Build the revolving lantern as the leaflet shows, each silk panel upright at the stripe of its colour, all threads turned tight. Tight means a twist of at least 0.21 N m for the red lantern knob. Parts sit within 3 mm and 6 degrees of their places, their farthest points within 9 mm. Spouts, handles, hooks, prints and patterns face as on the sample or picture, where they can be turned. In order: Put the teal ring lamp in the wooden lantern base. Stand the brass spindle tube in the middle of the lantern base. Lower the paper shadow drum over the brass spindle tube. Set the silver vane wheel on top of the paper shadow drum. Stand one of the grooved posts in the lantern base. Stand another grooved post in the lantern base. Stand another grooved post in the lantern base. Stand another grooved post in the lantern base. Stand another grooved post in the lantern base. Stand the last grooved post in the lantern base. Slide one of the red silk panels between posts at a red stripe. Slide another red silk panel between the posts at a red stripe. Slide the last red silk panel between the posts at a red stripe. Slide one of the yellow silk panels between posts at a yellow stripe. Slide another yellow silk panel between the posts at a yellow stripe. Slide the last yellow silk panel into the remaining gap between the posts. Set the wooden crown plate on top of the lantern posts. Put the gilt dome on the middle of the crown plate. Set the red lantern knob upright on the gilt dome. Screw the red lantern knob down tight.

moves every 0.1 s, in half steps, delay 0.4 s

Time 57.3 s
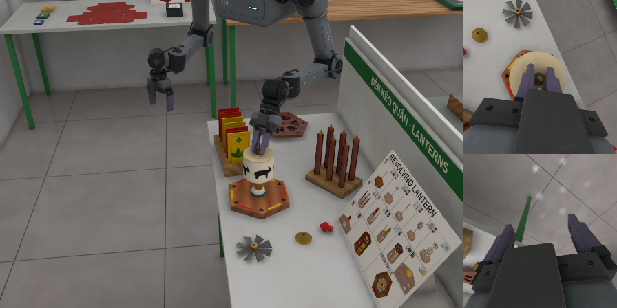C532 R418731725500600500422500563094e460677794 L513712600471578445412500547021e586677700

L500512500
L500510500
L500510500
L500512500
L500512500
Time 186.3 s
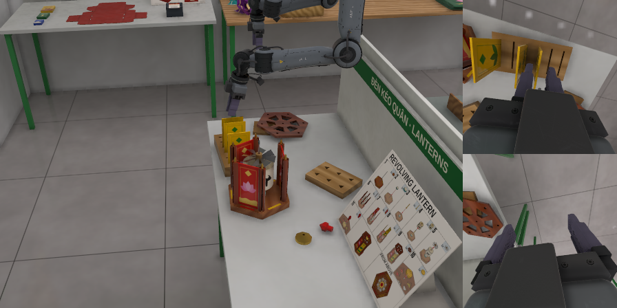C532 R523697804500600500490500600094e602643823 L491714674475597495481500598026e593648660

L500532500
L500514500
L500504500
hold
hold
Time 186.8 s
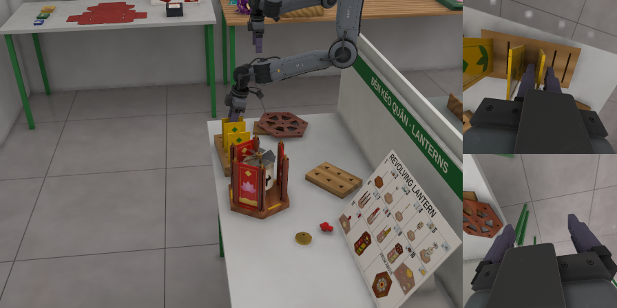C532 R523697804500600500490500600094e602643823 L491729674475597495481500598021e589648658

L500498500500500500494
hold
hold
hold
L500500500500500500495
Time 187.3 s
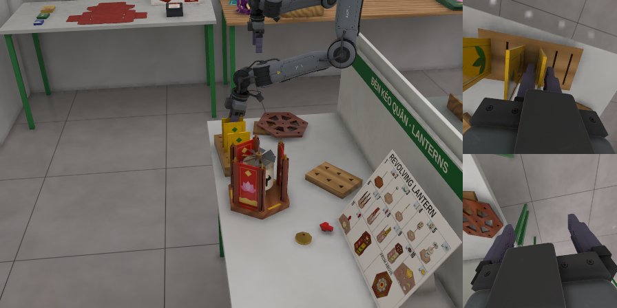C532 R523697804500600500490500600094e602643823 L491731674475597495481500598021e589648658

hold
L500500500500500500497
hold
hold
hold
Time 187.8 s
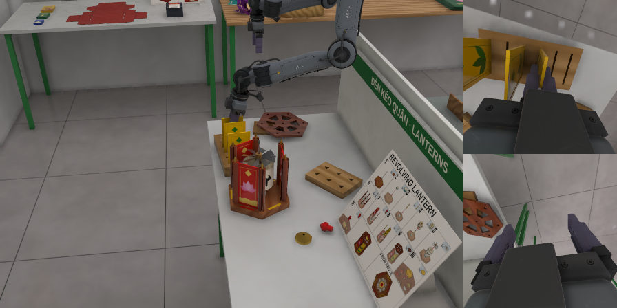C532 R523697804500600500490500600094e602643823 L491730674475597495481500598009e589648658

L500480500
L500458500
L500448500
L500446500
L499446501
L499444501
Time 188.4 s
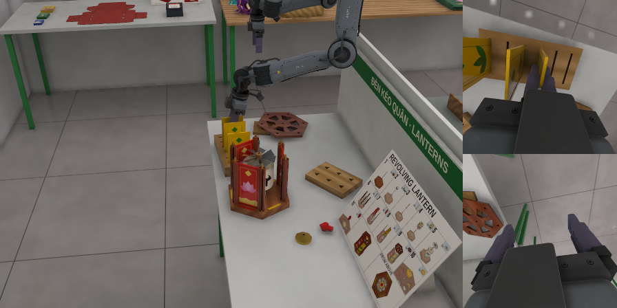C532 R523697804500600500490500600094e602643823 L491729674475597495481500598008e589648658

L500436500
L500424500
L499410501
L500404500
L500402500
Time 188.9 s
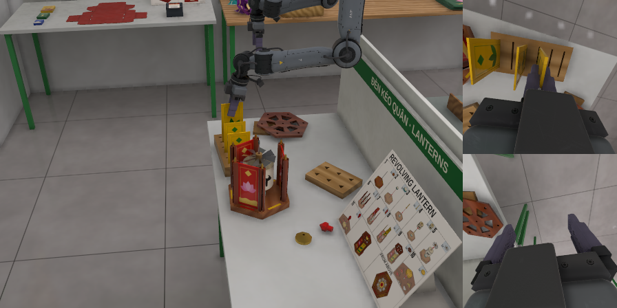C532 R523697804500600500490500600094e602643823 L491713674474597495481500598008e593648660

L500406500
L499424501
L500448500
L499474499
hold
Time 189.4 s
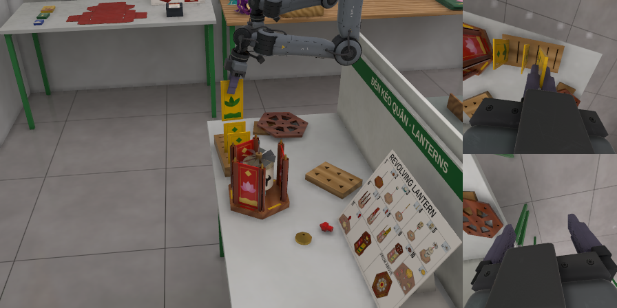C532 R523697804500600500490500600094e602643823 L491691674474597495481500598008e594650672

hold
hold
hold
hold
hold
